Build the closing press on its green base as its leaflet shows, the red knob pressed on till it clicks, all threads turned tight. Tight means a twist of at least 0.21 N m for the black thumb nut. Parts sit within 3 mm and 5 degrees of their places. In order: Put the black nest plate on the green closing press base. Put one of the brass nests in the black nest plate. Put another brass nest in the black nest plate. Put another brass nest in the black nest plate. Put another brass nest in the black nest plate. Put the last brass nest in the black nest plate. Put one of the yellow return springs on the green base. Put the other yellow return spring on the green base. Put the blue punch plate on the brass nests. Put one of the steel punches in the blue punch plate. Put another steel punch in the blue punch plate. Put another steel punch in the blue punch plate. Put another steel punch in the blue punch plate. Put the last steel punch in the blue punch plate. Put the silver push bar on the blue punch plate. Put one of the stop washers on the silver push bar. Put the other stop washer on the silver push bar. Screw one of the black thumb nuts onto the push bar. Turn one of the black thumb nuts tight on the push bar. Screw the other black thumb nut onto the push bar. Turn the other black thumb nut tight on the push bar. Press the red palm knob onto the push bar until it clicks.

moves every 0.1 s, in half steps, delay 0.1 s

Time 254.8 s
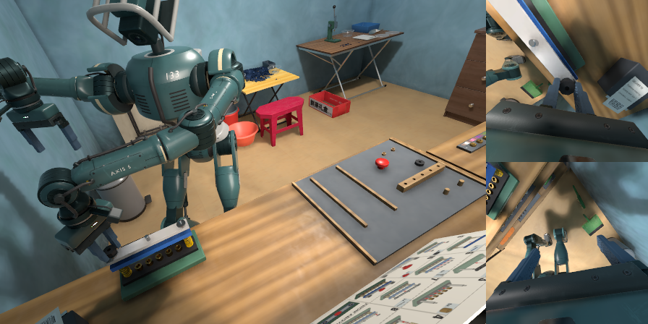C537 R354585395500600501400500508110e295544440 L401625335499600499453499412027e462572380

L501500503501610498500
L501500503501616498500e498494499
L501500503501614498500
L501500503501614498500
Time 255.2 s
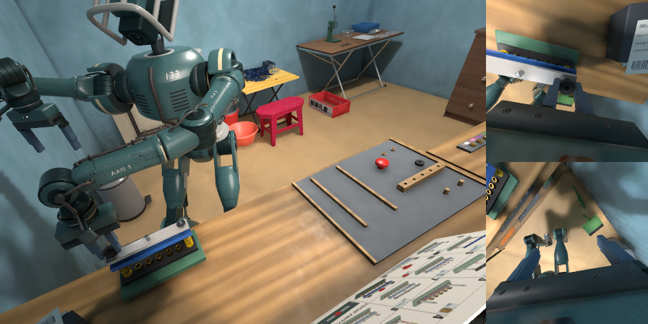C537 R354585395500600501400500508110e295544440 L401625334498600499404498473027e463571380

L501500503501616498500
L501500503501616498500e498494499
L503500503501616498500
L504500502501616498500
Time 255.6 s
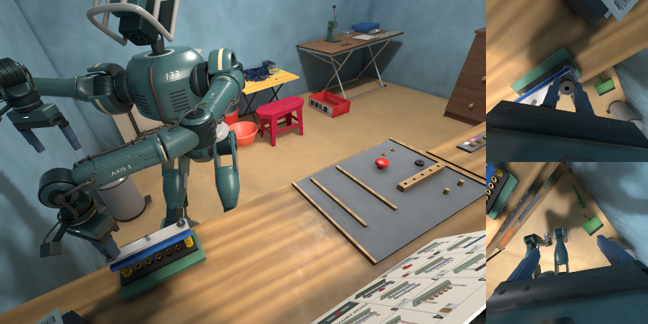C537 R354585395500600501400500508110e296545440 L401625335498600500421498562027e463571380

L504500502500616496500
L504500502499616497500e497494501
Re500496500 L504500502499616497500
L504500502499614497500e500494500
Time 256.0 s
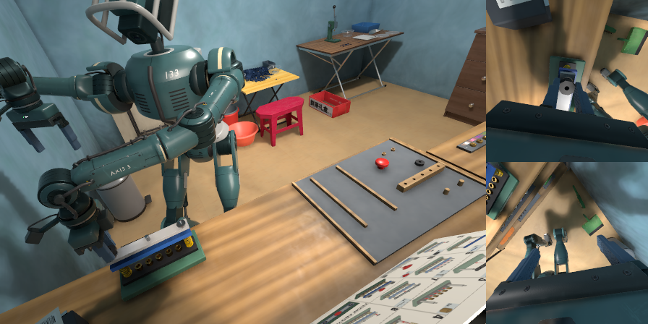C537 R354585395500600501400500508110e295543440 L401625335498600500483500598027e462571380

Re500508500 L504500502499616497500
L504500502501616498500e500494500
L504500502501614498500
L504500500499618497500
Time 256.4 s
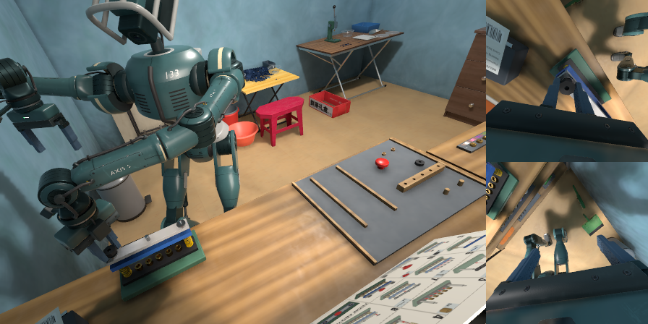C537 R354585395500600501400500508110e295543440 L401625335498600500561501579027e462570380

L504500500499616497500
L503500499499614497500
L503500499499616497500
L503500499499612497500e501492498
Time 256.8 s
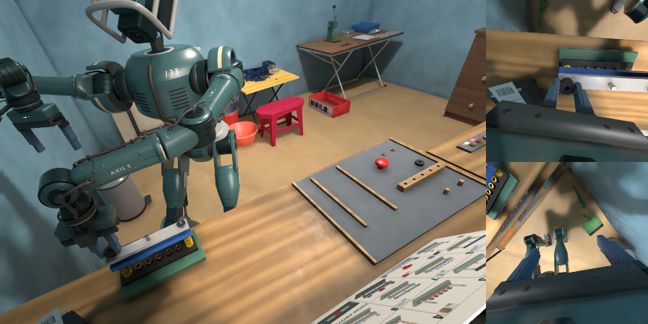C537 R354585396500600501400500508110e295543440 L401625335499600499600501496027e462571380

L503500499501582498500
L503500499501550498500
L503500499500524500500
hold
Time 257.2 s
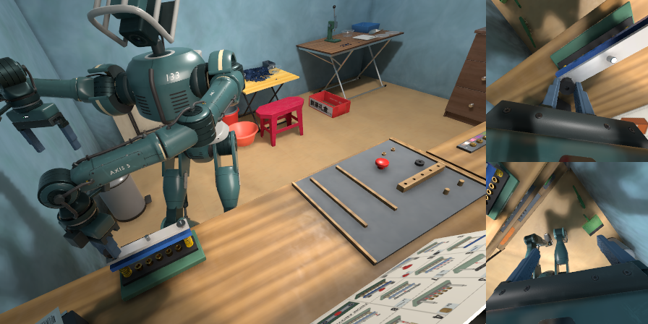C537 R354585395500600501400500508110e296545440 L401625335498600500593501464027e462570380

hold
hold
L502500501498496499510
L503500499498488499509
L503500499500452500500
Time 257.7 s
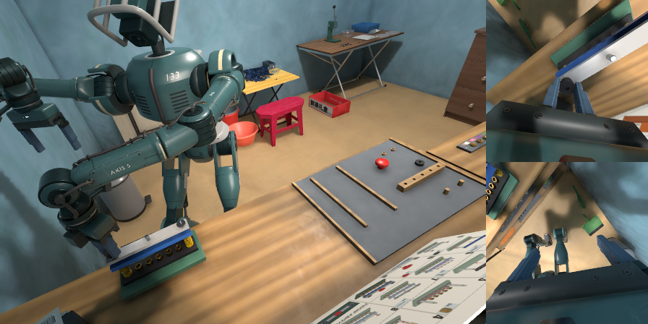C537 R354585395500600501400500508110e296545440 L401625335499600499594501465032e463570380

L500500500502414501500
L497500501500392500500
L499500502500388500500e497496501
Re500500500 L500500500500386500500
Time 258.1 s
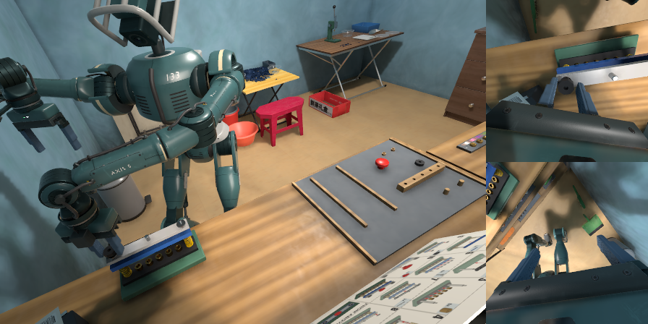C537 R354585395500600501400500508110e295544440 L401625335499600500593501537036e462570380

L500500500499386502500e500498500
Re503506499 L499502502500386500500
L500496500499386502500e500494500
Re498512499 L500502500500388500500
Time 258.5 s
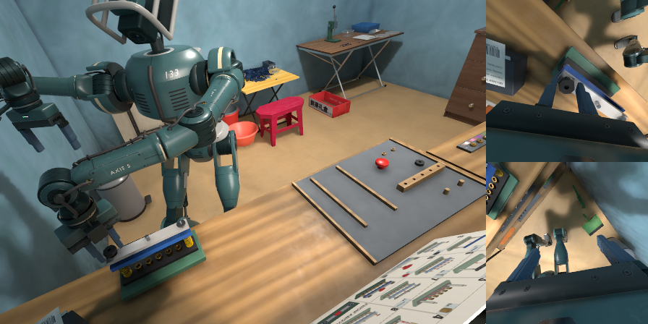C537 R354585396500600501400500508110e295544440 L401625335499600499544501590036e462571380

L501498498500386500500e500494500
L499502502502386501500
L500496500499388502500
L500500500499388502500
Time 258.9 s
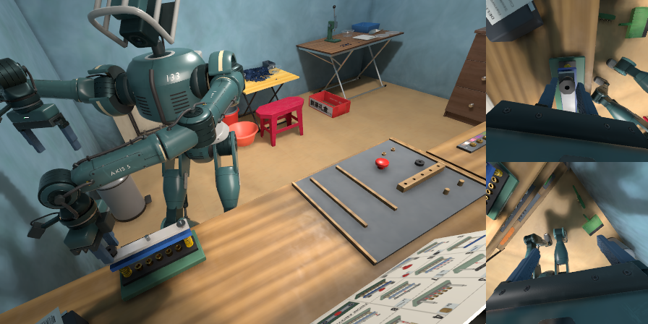C537 R354585395500600501400500508110e296546439 L401625335499600500464500593036e462571380

L500502500500386500500e500498500
Re499494502 L500500500500386500500
L500498500500386500500
L500498500499386502500
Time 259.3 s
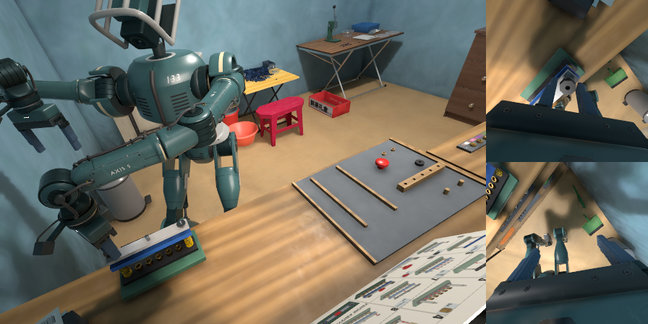C537 R354585395500600501400500508110e296545440 L401625335499600499407499536036e462569380

L500504500501386503500
L500500500499386502500
L500500500500388500500
L500500500500386500500
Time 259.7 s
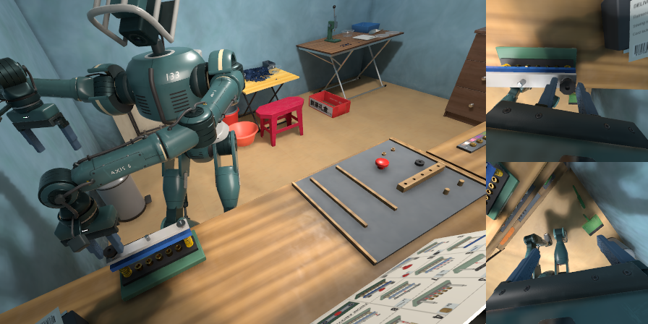C537 R354585395500600501400500508110e296545440 L401625335499600499411499455036e462571380

L500500500500390500500
L500500500500416500500
L500500500499450502487
hold
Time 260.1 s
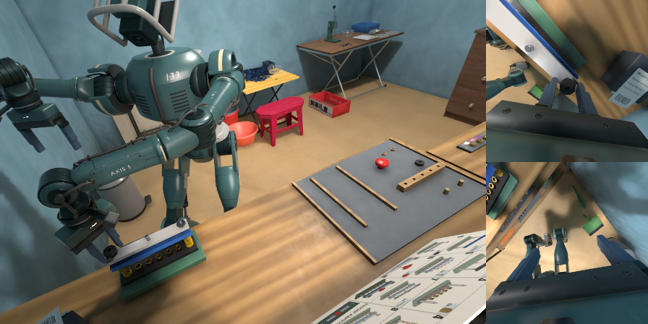C537 R354585395500600501400500508110e296545440 L401625335499600500459499409036e462572380

L500500500500504500500
L501500503501546498500e498492499
L501500503501588498500
L501500503501610498500
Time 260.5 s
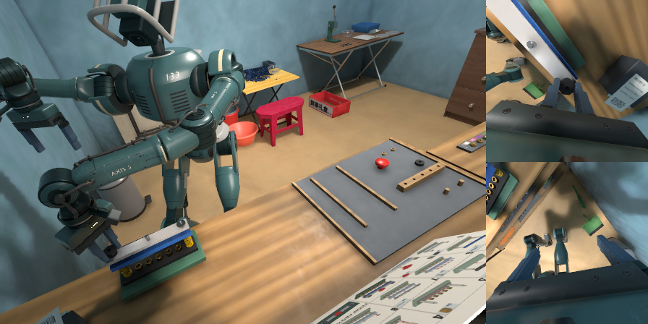C537 R354585395500600501400500508110e296545440 L401625335499600499444498417027e463571380

L501500503501614498500
L501500503501616498500e500496500
L501500503501616498500
L501500503501616498500
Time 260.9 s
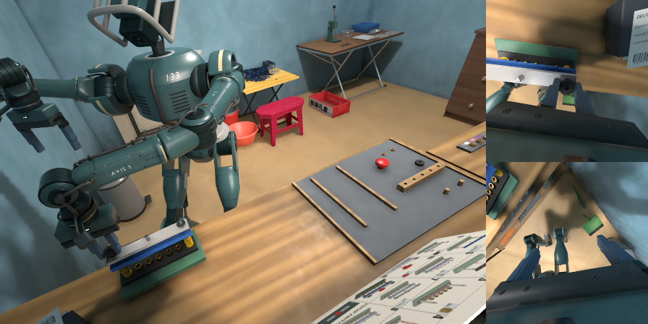C537 R354585395500600501400500508110e296546440 L401625334498600499400498494027e463571380

L501500503501616498500
L503500503501618498500e497494501
Re499496502 L503500503499616497500
L504500502499614497500e498494499
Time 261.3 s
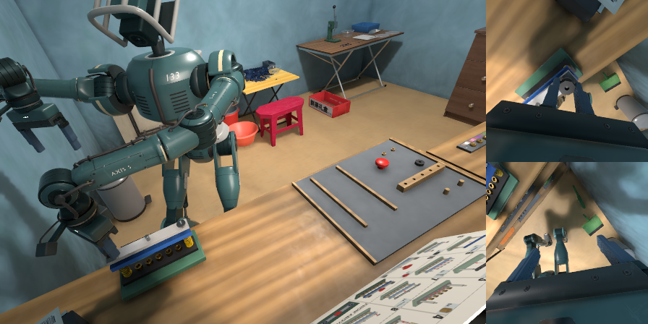C537 R354585395500600501400500508110e295544440 L401625334498600500422499563027e463571380

Re502506501 L504500502502616496500
L504500502502616496500e498494499
Re500506500 L504500502499616497500
L504500502499614497500
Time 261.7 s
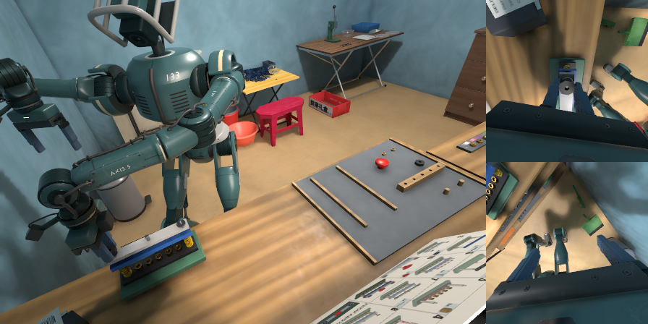C537 R354586396500600501400500508110e296546440 L401625335498600500494500600027e462570380

L504500502499614497500
L504500500501616498500
L504500500501618498500
L504500500499616497500
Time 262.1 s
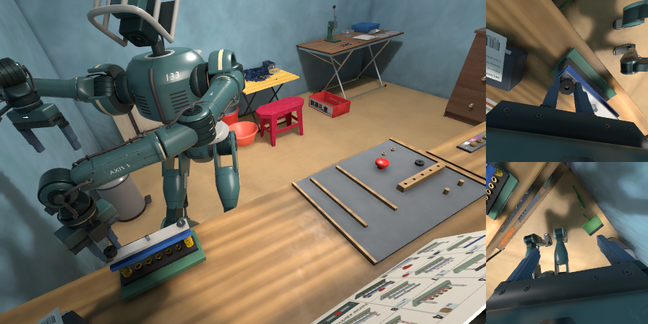C537 R354585395500600501400500508110e296545440 L401625335498600500570501571027e462570380

L503500499499616497500
L503500499499616497500
L503500499501610498500e500496500
Re500500500 L503500499501580498500
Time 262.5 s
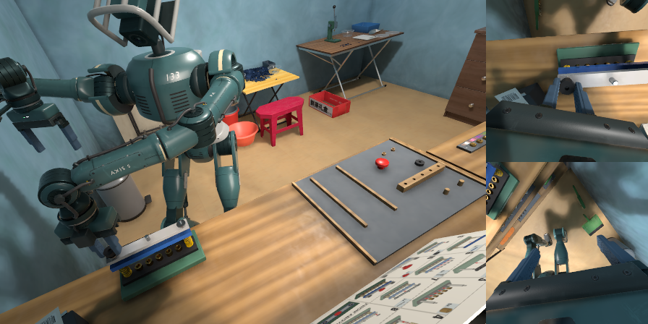C537 R354585395500600501400500508110e296546440 L401625335499600500599501487027e462570380

L503500499499550497500
L503500499498522499500
L503500499500508500500
hold
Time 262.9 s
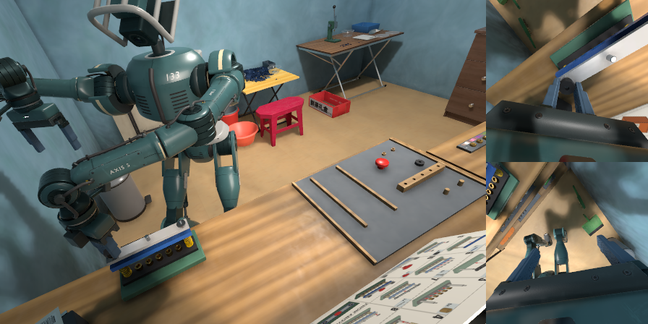C537 R354585395500600501400500508110e296545440 L401625335499600499593501464027e462569380

hold
L503500499500496500510
L503500499500488500509
L500500500500452500500
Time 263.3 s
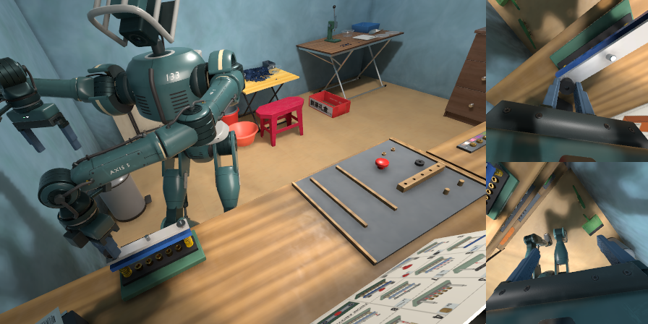C537 R354585395500600501400500508110e296545440 L401625335499600499594501465035e463569380

L499500502500412500500
L499500502500392500500
L500500500500388500500
L500500500500388500500
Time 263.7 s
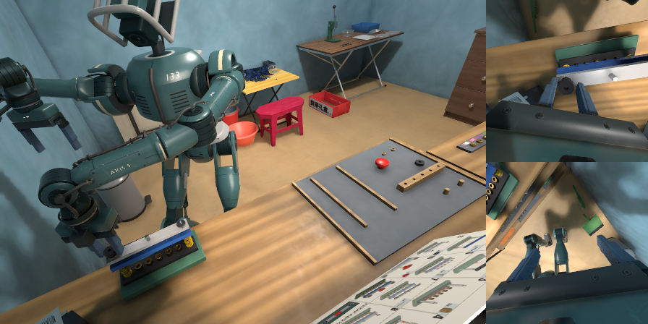C537 R354585395500600501400500508110e296545440 L401625335499600500593501537036e462570380

L500500500499386502500e500498500
Re500500500 L500500500499386502500
L500500500499386502500e500498500
Re500508500 L500502500502388501500
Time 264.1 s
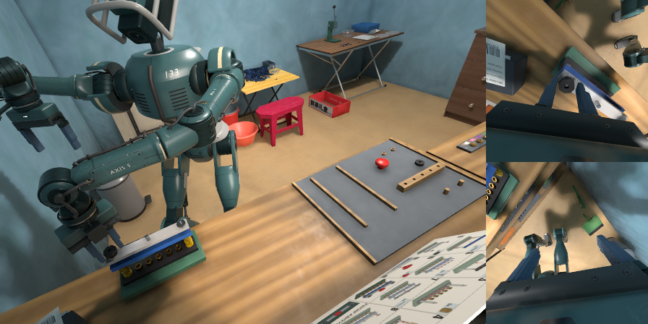C537 R354585396500600501400500508110e295544440 L401626335499600500535501594036e463571380

L498496499500386500500e498494499
Re503510499 L499504502500386500500
L500496500500388500500
L502498501499386502500
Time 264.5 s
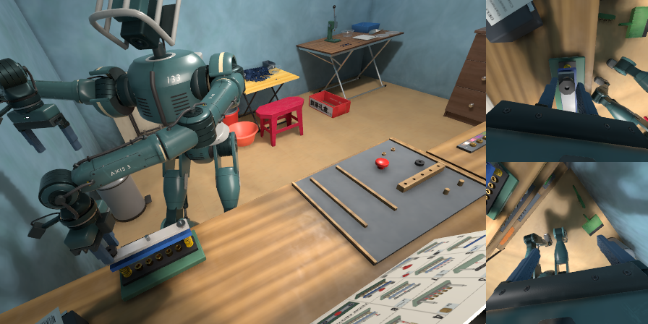C537 R354585395500600501400500508110e296545440 L401625335499600500464500593036e462569380

L500504500499386502500
L498500499500386500500
L500500500502386501500
L500500500501386503500
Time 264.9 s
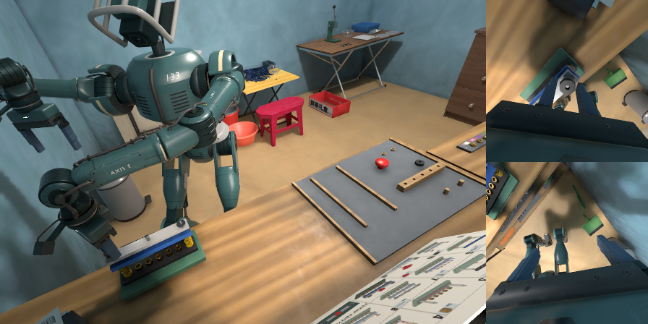C537 R354585395500600501400500508110e296545440 L401625335499600500406499535036e462571380

L500500500499388502500e503498499
L500500500500388500500
L500500500500386500500
L500502500500386500500
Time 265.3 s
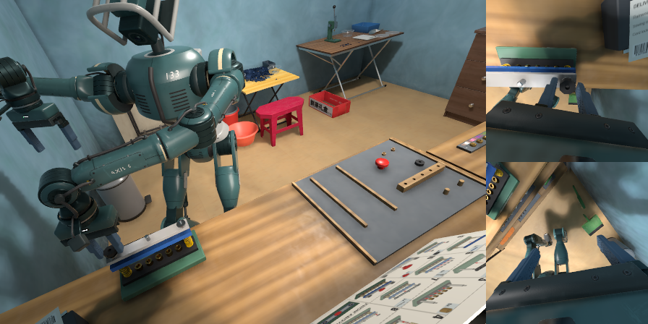C537 R354585396500600501400500508110e295544440 L401625335499600500411499455036e462572380

L500500500500392500500e503498499
L500500500500418500500
L500498500500452500487
L500496500499480502500
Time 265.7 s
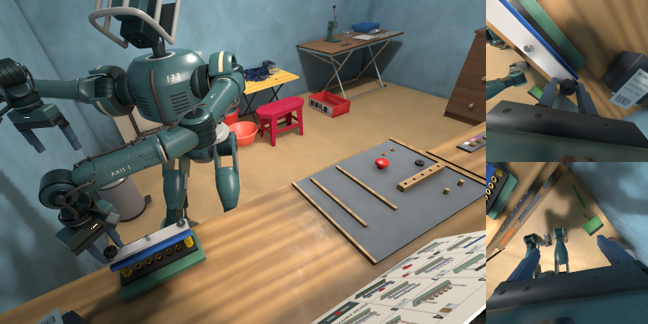C537 R354585395500600501400500508110e296546440 L401625335499600500462499408035e462571380

L500502500500504500500
L502502501500546500500
L502502501500588500500
L502502501501610498500
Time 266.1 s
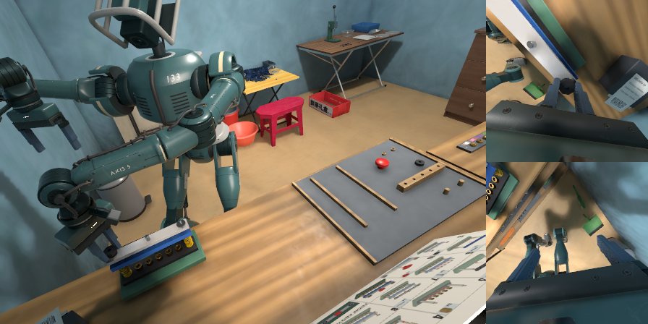C537 R354585395500600501400500508110e296546440 L401625335498600499444498417027e463572380

L502502501501614498500e499496502
L502502501501614498500
L502502501501614498500
L502502501501614498500
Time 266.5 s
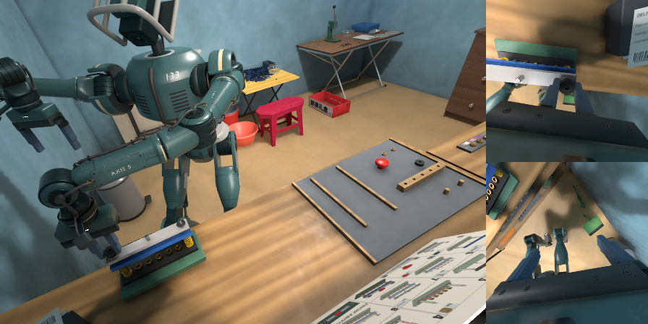C537 R354585396500600501400500508110e296545440 L401625335498600500400498496027e462571380

L502502501499614497500e500496500
L502502501499612497500
L504502502499614497500
L504502502501614498500
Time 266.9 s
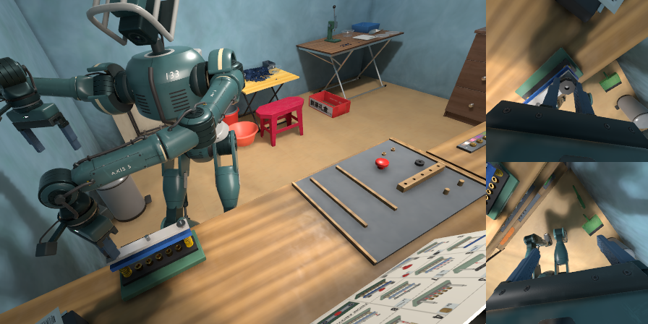C537 R354585396500600501400500508110e295544440 L401625335498600499429499571027e462571380

L504502502501614498500
L504502502499612497500e498494499
Re500504500 L504502502499614497500
L504502502499614497500e500496500
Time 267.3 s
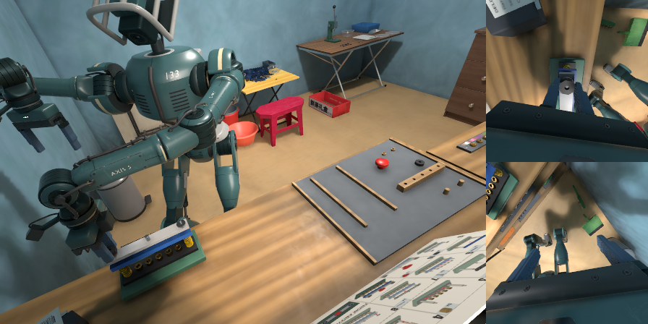C537 R354585395500600501400500508110e295544440 L401625335498600500505500600027e462571380

Re501508498 L504502502499614497500
L504502502501612498500e500494500
L502502501501614498500
L502502501499614497500
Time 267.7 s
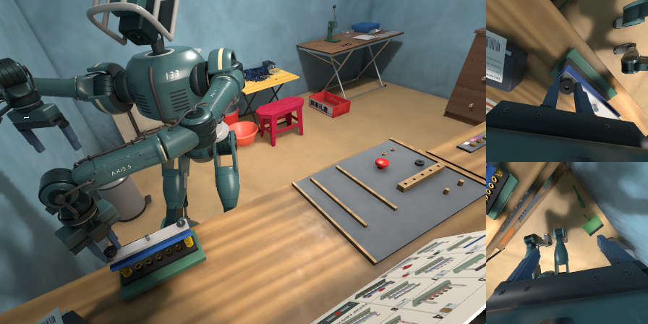C537 R354585395500600501400500508110e295544440 L401625335498600500570501571027e462570380

L502502501499612497500
L502502501501612498500
L502502501501608498500
L502502501501582498500e501494498
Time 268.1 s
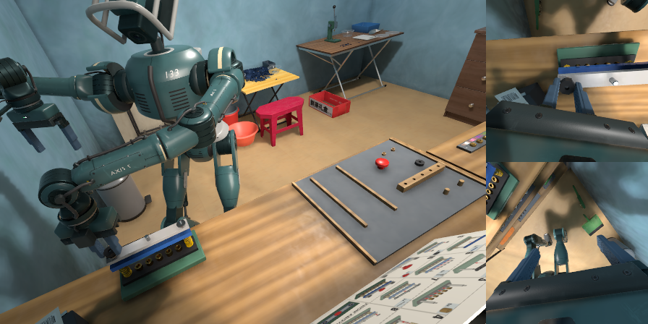C537 R354585396500600501400500508110e295544440 L401625335499600500599501487027e462571380

L502502501501550498500
L502502501501522498500
hold
hold
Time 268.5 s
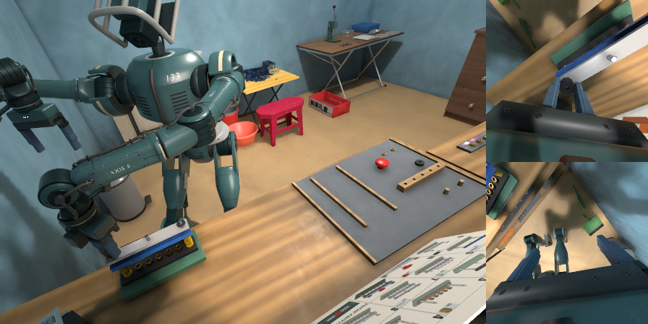C537 R354585395500600501400500508110e296546440 L401625335499600500593501464027e462570380

hold
L502502501498498499510
L502502501498488499509
L500500500500452500500
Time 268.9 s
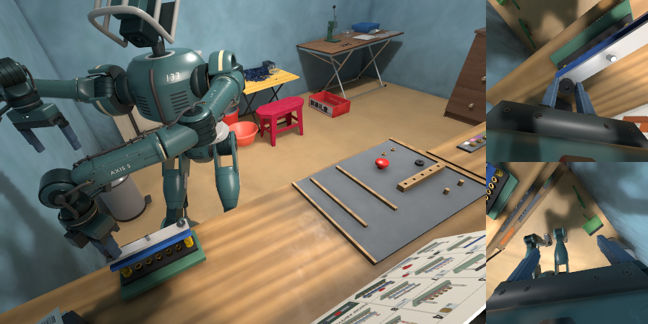C537 R354585395500600501400500508110e296546439 L401626335499600499594501467036e463570380

L501498498500414500500
L500500500500392500500
L500500500500386500500e500498500
Re499494502 L500500500499388502500
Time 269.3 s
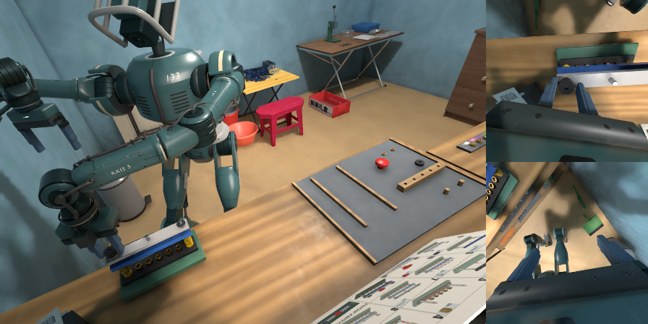C537 R354585396500600501400500508110e296546439 L401626335499600500593501537036e462571380

L500498500499388502500
L500498500500386500500
L500504500502386501500
L498500499500386500500
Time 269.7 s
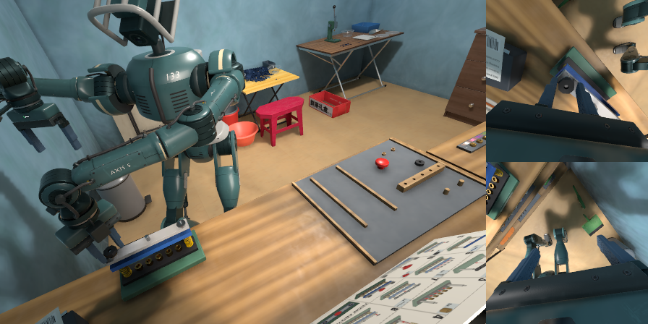C537 R354585395500600501400500508110e296545440 L401625335499600500535500594036e462570380

L500500500500386500500
L500500500499386502500
L500500500499386502500
L500500500500386500500e500498500
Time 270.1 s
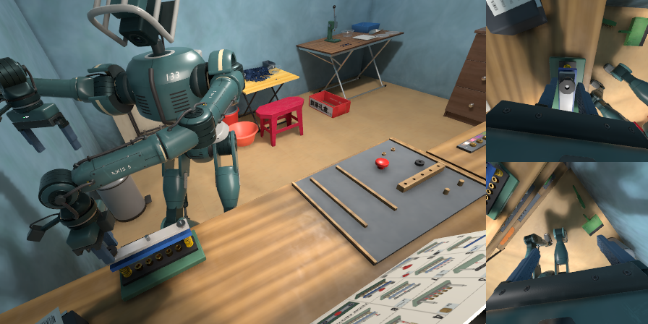C537 R354585395500600501400500508110e296545440 L401625335499600499454500589036e463571380

Re500500500 L500500500500388500500
L500498500500386500500
L499498502499386502500
L499504502499388502500
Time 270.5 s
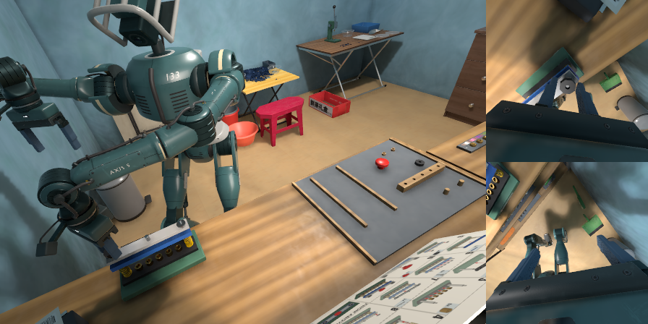C537 R354585396500600501400500508110e296545440 L401625335499600500403499526036e462570380

L501500498499386502500
L501500498502384501500
L500500500500386500500
L499500502500386500500e502500501
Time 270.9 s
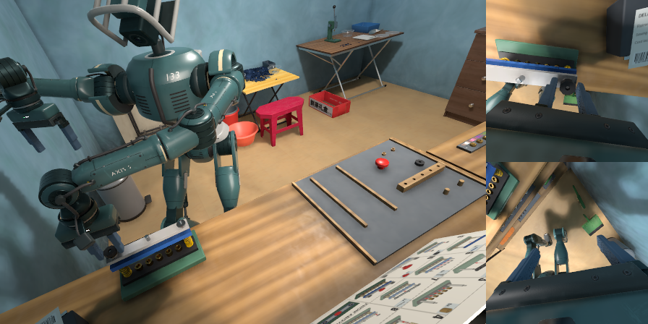C537 R354585395500600501400500508110e296545440 L401625335499600500416499446036e462572380

L500500500499392502500
L501500498499418502500
L500500500500450500482
L500500500500478500500
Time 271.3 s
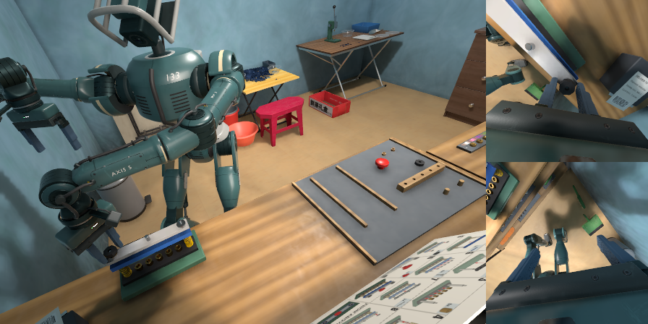C537 R354585395500600501400500508110e296545440 L401625335499600499461499408030e462572380

L499500502500496500500
hold
hold
L499500502500546500500
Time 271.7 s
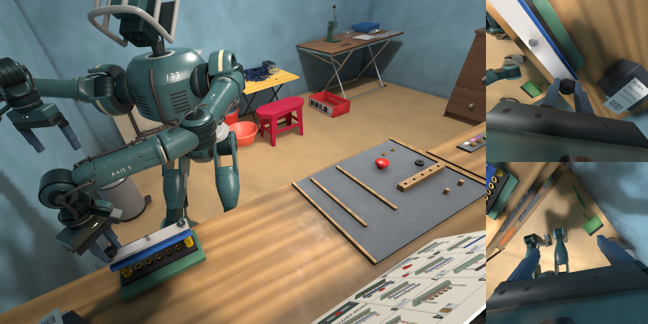C537 R354585395500600501400500508110e296545440 L401625335499600499463499407027e462572380

L499500502500592500500e500494500
Re500500500 L499500502500612500500
L501500503501616498500e501496498
Re500506500 L501500503501614498500
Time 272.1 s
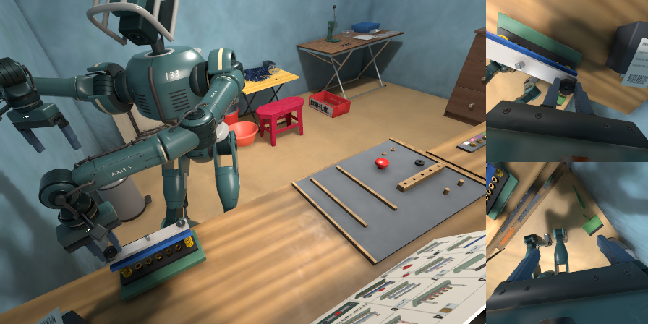C537 R354586396500600501400500508110e296546440 L401625334498600499411498455027e462572380

L501500503501616498500
L501500503501616498500
L503500503499616497500
L503500503499618497500
